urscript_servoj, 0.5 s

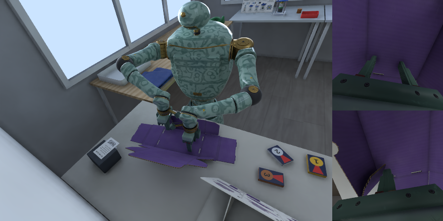R joints 114 20 -117 96 120 -78 3, 511 -79 817, 0 0 -100, 100 3 0, 0. L joints 87 17 -82 78 109 -109 2, 570 75 795, 0 1 -100, -100 3 0, 59. Torso joints 220. Base. Camera 1076 256 1508, -66 -38 -65, -37 91 -15
servoj([1.9911, 0.3474, -2.0419, 1.6818, 2.0941, -1.3572, 0.0438]) # right
rq_move(255) # right
servoj([1.5214, 0.3020, -1.4346, 1.3553, 1.8986, -1.8991, 0.0408]) # left
rq_move(118) # left
set_torso([0.220])
set_base([0.000, 0.000, 0.0000])

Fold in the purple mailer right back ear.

servoj([2.0191, 0.5640, -2.0592, 1.7316, 2.1012, -1.3587, -0.1279]) # right
servoj([1.5068, 0.3031, -1.4379, 1.3561, 1.8783, -1.8849, 0.0348]) # left
rq_move(117) # left
set_base([0.000, 0.000, -0.0001])
